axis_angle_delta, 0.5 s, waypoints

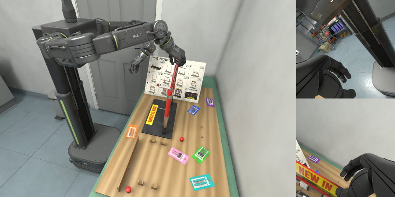R 672 -91 401, 1 32 -95, 100 -2 0, 21, tips 13 23 104, 20 57 105, 6 56 105, -9 33 55, -19 33 47. L 381 113 212, -6 -6 -100, 73 68 -9, 21, tips 12 -23 105, 20 -57 106, 5 -57 105, -8 -34 55, -18 -33 50. Base. Camera 688 -805 706, -16 78 -60, 97 24 4

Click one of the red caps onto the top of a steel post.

right position: -0.9 -10.9 2.4; rotation: -0.41 0.00 -0.91 7.5; gripper: 3.8; thumb: 0.0 -0.9 0.0; index: 0.0 0.8 0.0; middle: 0.0 0.8 0.0; ring: 0.0 0.0 0.0; little: 0.0 0.0 0.0
left position: 0.0 -0.1 0.0; rotation: 0.57 -0.12 0.81 0.4; gripper: 2.1; thumb: 0.0 0.0 0.0; index: 0.0 0.0 0.0; middle: 0.0 0.1 0.0; ring: 0.0 0.0 0.0; little: 0.0 0.0 0.0
base: 0.0 0.0 0.0
